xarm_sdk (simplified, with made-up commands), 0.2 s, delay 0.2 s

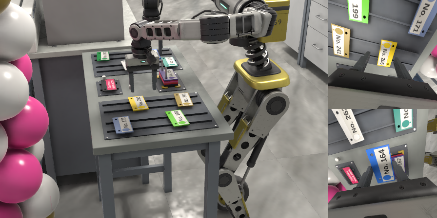R 385 -65 110, 0 0 -100, -100 2 0, 55. L 463 199 80, -1 0 -100, 100 1 -1, 67. Base. Camera 678 1692 765, -17 -87 -46, -98 20 -1
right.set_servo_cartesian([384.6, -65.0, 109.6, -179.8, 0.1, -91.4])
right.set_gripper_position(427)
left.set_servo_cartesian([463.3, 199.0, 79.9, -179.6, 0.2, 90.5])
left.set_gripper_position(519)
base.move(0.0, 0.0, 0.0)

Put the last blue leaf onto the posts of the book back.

right.set_servo_cartesian([333.1, -26.2, 111.7, -180.2, 0.1, -90.5])
right.set_gripper_position(380)
left.set_servo_cartesian([519.9, 279.4, 62.9, -180.0, 0.2, 91.1])
